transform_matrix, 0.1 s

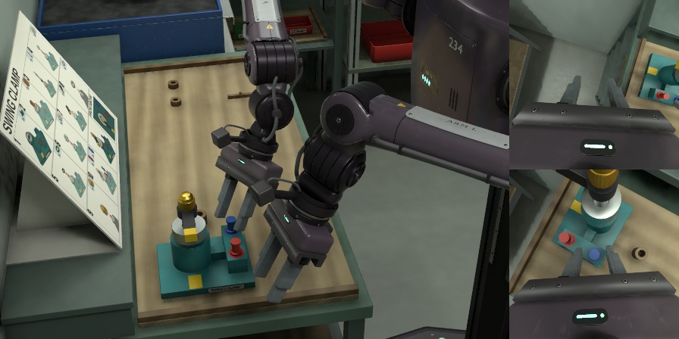R 504 -47 88, 45 18 -88, 38 -93 0, 40. L 536 229 188, 46 0 -89, 0 -100 0, 45. Base. Camera 832 1047 1010, -26 -77 -58, -94 35 -3
right matrix: 0.810 0.378 0.449 0.504 0.333 -0.926 0.180 -0.047 0.483 0.004 -0.875 0.088; gripper: 0.040
left matrix: 0.885 0.003 0.465 0.536 0.004 -1.000 -0.001 0.229 0.465 0.002 -0.885 0.188; gripper: 0.045
base: 0.000 0.000 0.000

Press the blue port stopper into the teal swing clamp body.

right matrix: 0.810 0.379 0.447 0.504 0.334 -0.926 0.179 -0.047 0.482 0.004 -0.876 0.087
left matrix: 0.886 0.003 0.464 0.537 0.003 -1.000 0.000 0.228 0.464 0.002 -0.886 0.188
